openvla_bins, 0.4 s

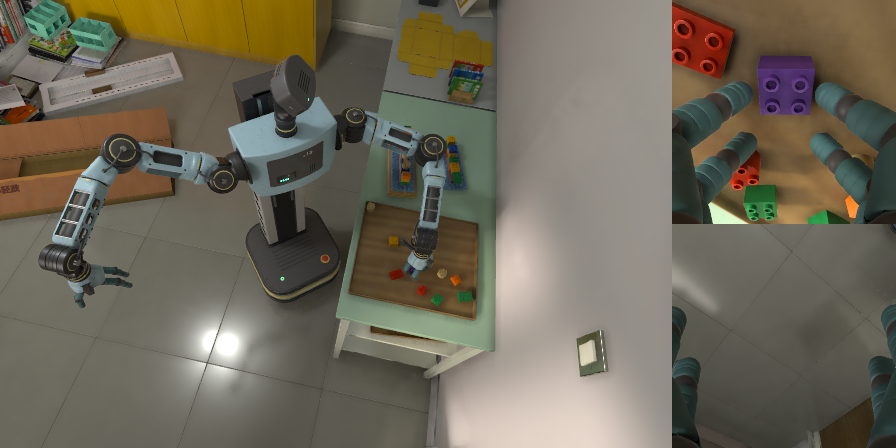R -677 190 1145, -5 48 88, 88 -39 27, 112, tips 19 -66 131, 19 66 131, -19 66 131, -19 -66 131. L 295 170 1437, 3 55 83, 72 -59 37, 36, tips 18 26 131, 19 -26 131, -19 -26 131, -19 26 131. Base. Camera 1358, 5 -48 -88

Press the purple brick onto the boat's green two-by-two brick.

128 128 128 128 128 128 255 128 128 128 128 128 128 128 128 128 128 128 128 128 129 131 128 128 128 32 128 123 128 128 134 128 128 136 128 128 121 128 128 128 128
